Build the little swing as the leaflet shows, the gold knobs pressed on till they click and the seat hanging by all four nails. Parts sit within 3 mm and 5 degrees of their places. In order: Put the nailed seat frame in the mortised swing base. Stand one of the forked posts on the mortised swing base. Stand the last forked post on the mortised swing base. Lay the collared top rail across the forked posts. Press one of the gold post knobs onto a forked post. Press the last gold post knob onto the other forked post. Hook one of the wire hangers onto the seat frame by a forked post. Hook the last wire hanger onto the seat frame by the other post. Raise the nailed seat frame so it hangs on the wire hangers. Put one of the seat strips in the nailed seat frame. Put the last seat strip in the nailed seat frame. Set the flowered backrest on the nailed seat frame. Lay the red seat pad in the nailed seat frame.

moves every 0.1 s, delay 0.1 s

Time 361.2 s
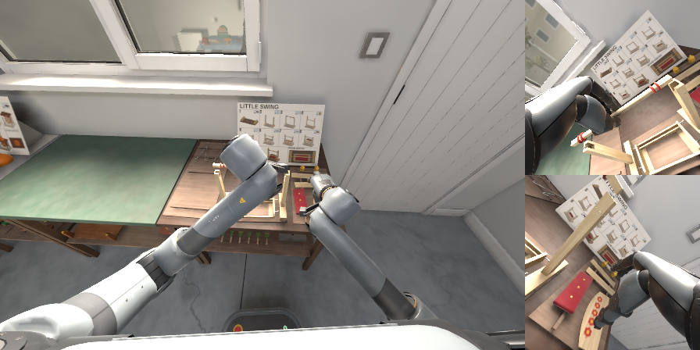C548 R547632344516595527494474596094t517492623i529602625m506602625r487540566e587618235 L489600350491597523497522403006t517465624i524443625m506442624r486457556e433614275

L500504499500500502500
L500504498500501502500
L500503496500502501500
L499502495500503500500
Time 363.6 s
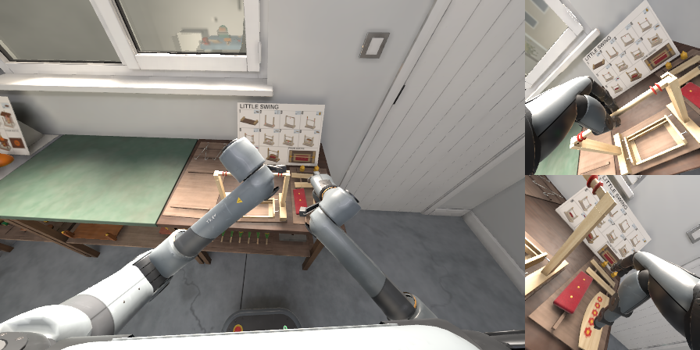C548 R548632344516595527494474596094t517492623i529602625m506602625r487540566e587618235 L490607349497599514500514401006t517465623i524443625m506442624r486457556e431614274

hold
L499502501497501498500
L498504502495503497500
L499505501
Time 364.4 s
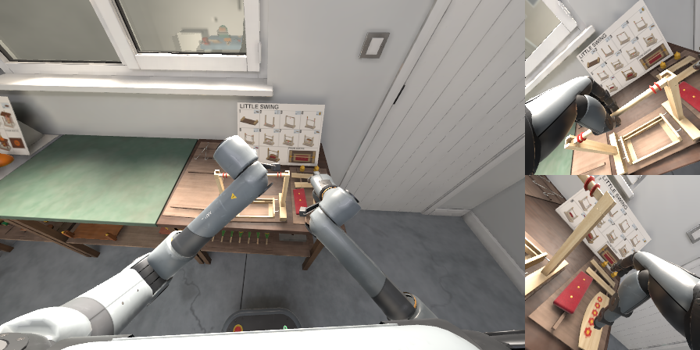C548 R548632344516595527494474596094t517492623i529602625m506602625r487540566e587618235 L490609349502600509497509400006t517465623i524443625m506442624r486457556e430615272

hold
Lt501487496m500504499
hold
R500500502t500504501i500498500m500498500 Lt501490497i500505498m500503499
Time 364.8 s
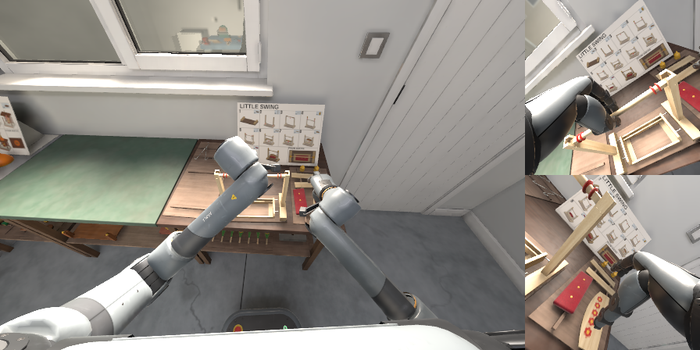C548 R547632344516595527494474596094t517492623i529602625m506602625r487540566e587618235 L490609349502600509497509400006t516465623i524443625m506442624r486457556e430615272

R500501511499497500500t500510501i499493500m500492500 Lt501497499i500502499m500501499
R500502522498493500500t500513500i499490500m500488500 Lt501501500i500499500m500500499
R501504534496488501500i499490499m500488500 Lt501501500i500499500m500499500
R502505544494484501500t500508499i499491499m500488500 Lt500502500i500498500m500498500
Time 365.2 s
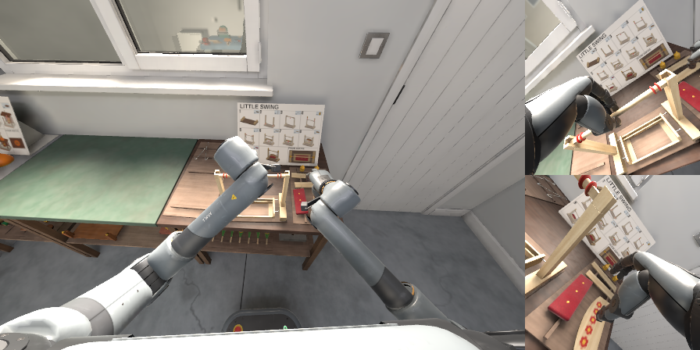C548 R548633353513596525485477596069t517504624i528590625m506590625r487540566e589616243 L490609349502600509497509400009t517467624i525441625m506441624r486457556e430615272

R502505552493480501500t500510500i499490500m500488500 Lt500502500i500498500m500497500
R503505557492477502500t500513500i499488500m500488500 L500498500t500505500i501494500m500494500r500501502
R504505559491476503500t500511500i499488500m500490500 L499489499t500509500i501490500m500491500r500501505
R504506559492476503500t500508500i500495500m500495500 L498479499r500501505
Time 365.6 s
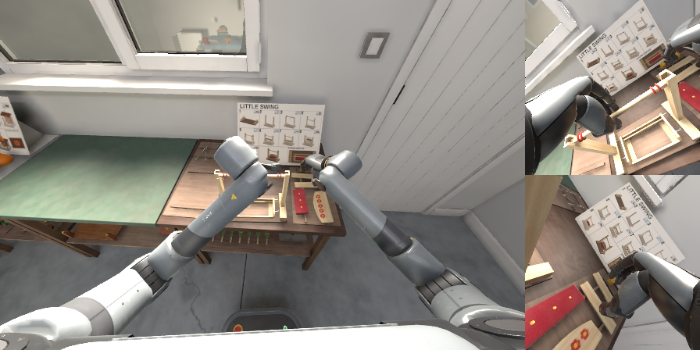C548 R549636377505599515455489588042t517517624i526576625m506575625r487540566e593605268 L490607349502600509497509400021t517472624i525435625m506435624r487458558e431615273

R503506553493478502500t500502500i500496500m500497500 L494471500500501501500r500501505
R502508546494480502500t500502500 L489467501501501501500m500498501r500501505
R501511537495483502500m500497499 L475471503503502502500r500501504
R500515527496487501500t500508498i500495499m500495498r500500498 L457481507505503503500r500501503
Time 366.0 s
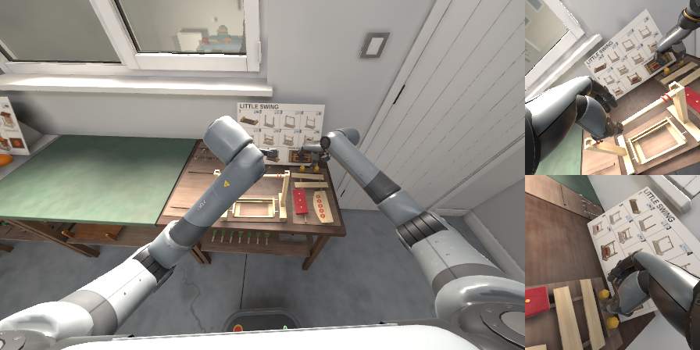C548 R550640397498600505431495572035t517520624i526573625m506572625r487540566e584592291 L484595350501599511495511401030t517477624i526430625m506430625r487459565e430611278

R499517515498492500500t500502500i500498500m500499500r500500501 L445494509507504504500
R498515505t500499500i500501500m500502501r500500501 L441504508507505504500
R500510500 L443512504507505504500e460506464
R501505499i500501500 L446519502508504504500
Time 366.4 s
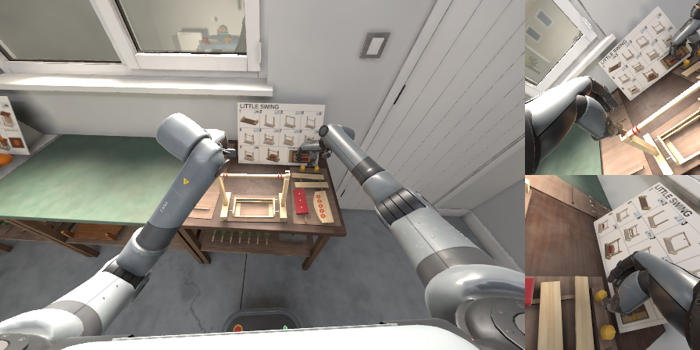C548 R550646401497600503426496567033t517522623i526572625m506572625r487540567e577588297 L459595354496598522488521403030t517477624i526430625m506430625r487460566e415613267

L448525500509504505500
L448530498508505505500
R499500500 L452532494507504504500
L455533491506503503500
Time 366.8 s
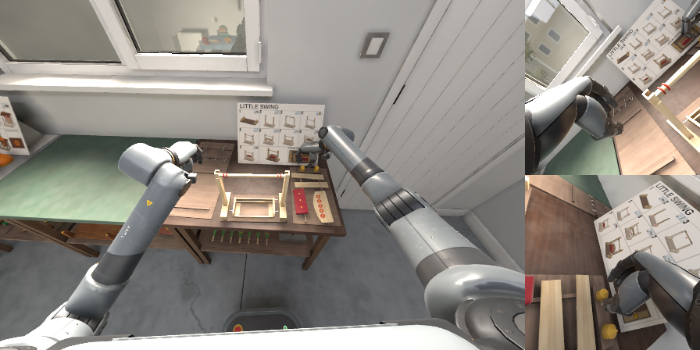C548 R550646401498600503426496567034t517521623i526572624m506572625r487540567e576588297 L437608354492594533480531407030t517477624i526430625m506430625r487460566e403615245

L463527489505502503500
L472519489503502502500
L480513491
L486510492
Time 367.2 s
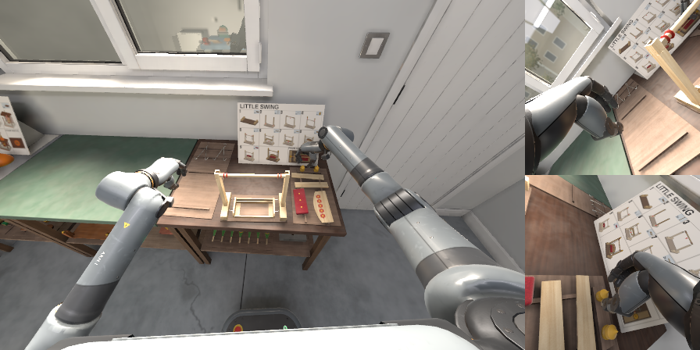C548 R550646401498600503426496567034t517521623i526572624m506572625r487540567e576588298 L423617350490592538476535410030t517477624i526430625m506430625r487460566e399613229

L492507494
L497502497
L499500500
hold
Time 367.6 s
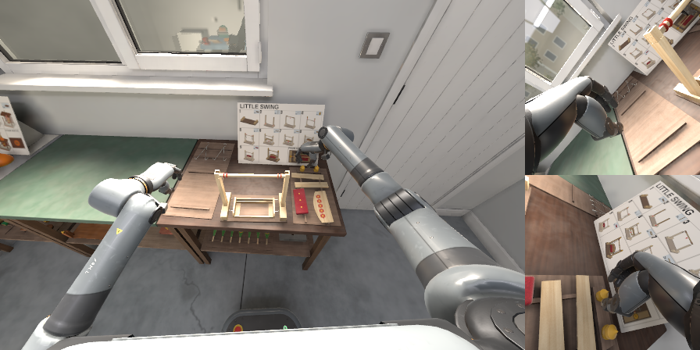C548 R550646401498600503426496567034t517521623i526572624m506572625r487540567e576588298 L421618349490592538476535409030t517477624i526430625m506430625r487460566e398613227

L500500500501500500500
hold
L500500499500500500500
hold
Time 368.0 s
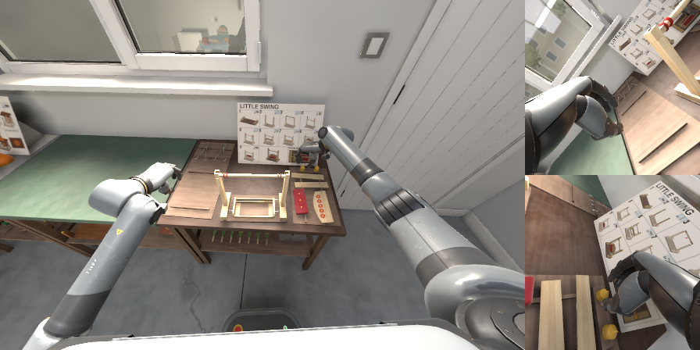C548 R550646401498600503426496567034t517521623i526572624m506572625r487540567e576588298 L421619349490592539476536410030t517477624i526430625m506430625r487460566e399613226

R500504500
R500509500
R500513500
R500514499499500500500
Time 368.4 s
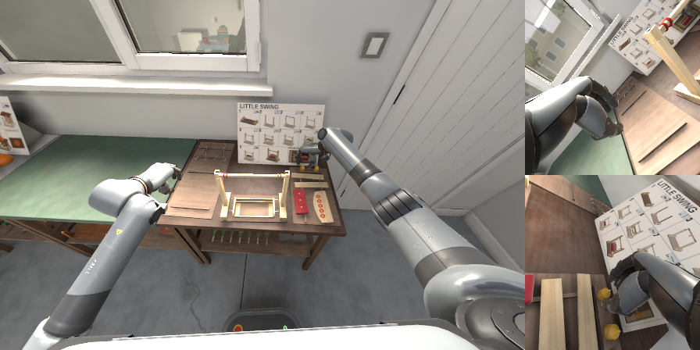C548 R550650401498600503426496567034t517521623i526572624m506572625r487540567e575589298 L421619349490592539476535410030t517477624i526430625m506430625r487460566e398613226

R499513499
R499511501
R500509501
R500507500
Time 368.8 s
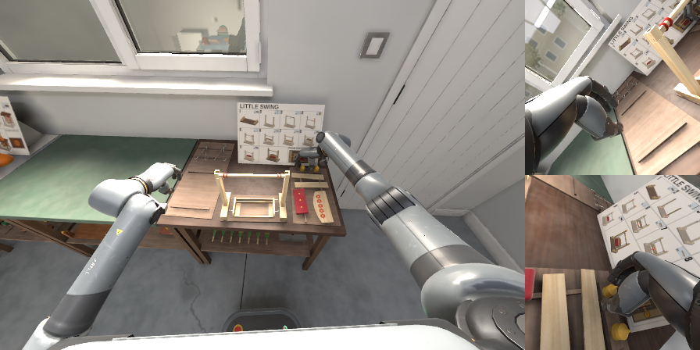C548 R550655401497600502426497567034t517521623i526572624m506572625r487540567e571588299 L421619349490592539476535410030t517477624i526430625m506430625r487460566e398613226

R500505500
R500502500
hold
hold
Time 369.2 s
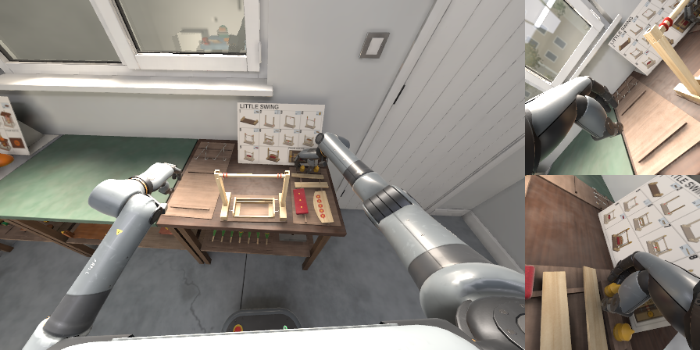C548 R550656401497600502426497567034t517521623i526572624m506572625r487540567e570588300 L421619349490592539476535410030t517477624i526430625m506430625r487460566e398613226

Rt500503500i500497500m500496500
Rt500505500i500496500m500495500
Ri500496500m500495500
Rt500499500i500496500m500495500
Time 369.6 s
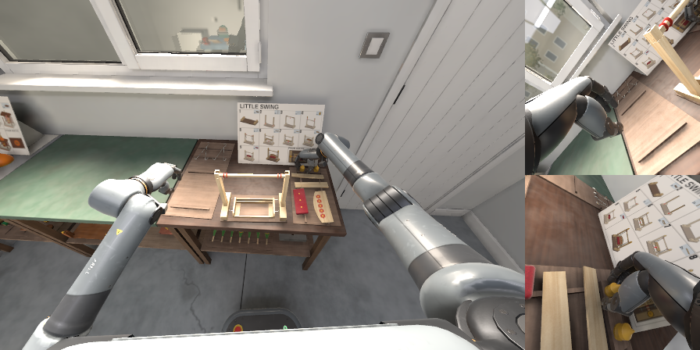C548 R550656401497600502426497567027t517524624i525568624m506567625r487540567e571588300 L421619349490592539476535410030t517477624i526430625m506430625r487460566e398613226

Ri500496500m500495500
Ri500496500m500495500
Ri500495500m500499500
Ri500495500
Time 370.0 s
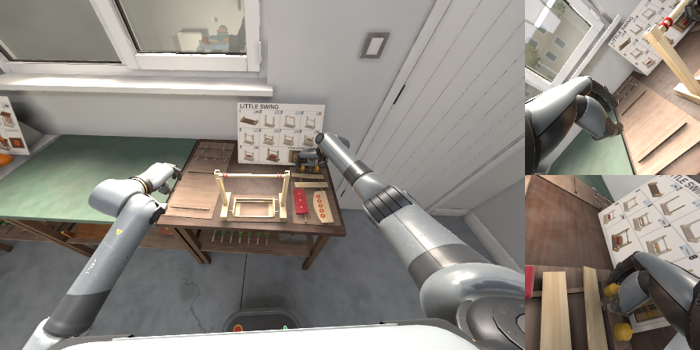C548 R550656401497600502426497567025t517522623i525563625m506563625r487540567e571588300 L421619349490592539476535410030t517477624i526430625m506430625r487460566e399613226

Ri500495500
Rt500504500i500499500m500497499r500500499
Rt500508499i500498499m500495498r500500498
Rt501512498i500497498m500494498r500500497
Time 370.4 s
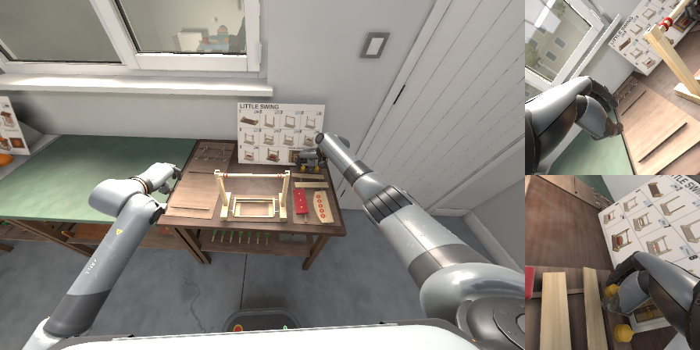C548 R550656401497600502426497567021t517524624i525561625m506562625r487540566e571588300 L421619349490592539476535410030t517477624i526430625m506430625r487460566e399613226

Rr500500497
Rt500507498i500496499m500494498r500500497
Rr500500497
Rr500500497
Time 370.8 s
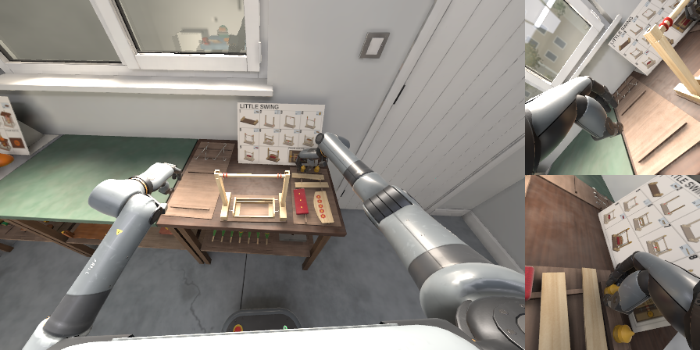C548 R550656401497600502426497567014t517530622i525559624m506561624r487540562e571588300 L421619349490592539476535410030t517477624i526430625m506430625r487460566e398613226

Rt500506499m500494498r500500497
Rr500500497
hold
hold
